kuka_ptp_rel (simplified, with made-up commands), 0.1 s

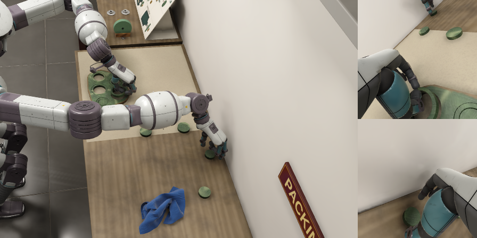R joints -40 146 63 49 75 -71 76, 1031 -475 43, 0 -1 -100, 57 -82 0, 50, tips 22 10 154, 21 106 155, 9 54 92. L joints 130 33 -90 116 57 -70 65, 717 -70 32, 5 -3 -100, -91 42 -6, 0, tips 25 -45 133, 28 -67 136, 9 -55 79. Torso joints 266. Base. Camera 490 -1455 1456, 23 62 -75, 97 -24 10

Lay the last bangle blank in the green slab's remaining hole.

L: PTP_REL {A1 -0.18, A2 -0.13, A3 -0.19, A4 0.10, A5 -0.66, A6 -0.10, A7 0.22}
